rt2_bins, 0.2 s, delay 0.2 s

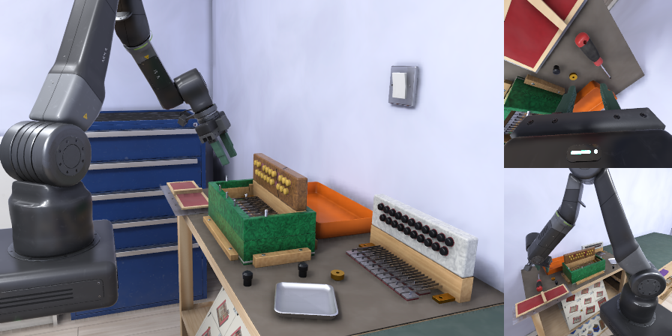R 498 300 126, 44 -9 -90, 61 76 23, 46. Base. Camera 161 -893 387, 32 92 -23, 95 -32 1

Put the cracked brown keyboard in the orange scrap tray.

0 131 108 150 158 136 62 148 128 128 128
